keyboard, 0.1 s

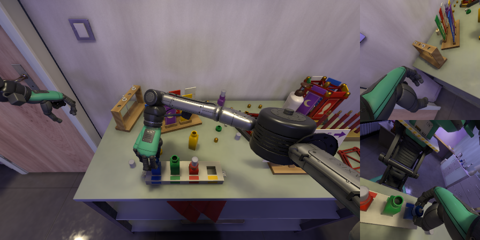R -87 461 265, 0 100 0, -27 0 -96, 24, tips 15 25 124, 24 63 126, 7 66 125, -10 40 66, -21 39 60. L -459 395 429, 0 100 1, -50 1 -86, 38, tips 15 -20 125, 23 -74 125, 6 -73 125, -10 -40 66, -21 -39 60. Base. Head 0 40. Camera 1362, 0 70 72, 100 0 0

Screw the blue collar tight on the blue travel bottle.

R> d1 w1 e9 x18 thumb 1 8 -3 index 0 -3 -1 middle 0 -3 -1 ring 0 0 -1 little 1 -1 -1 L> x1
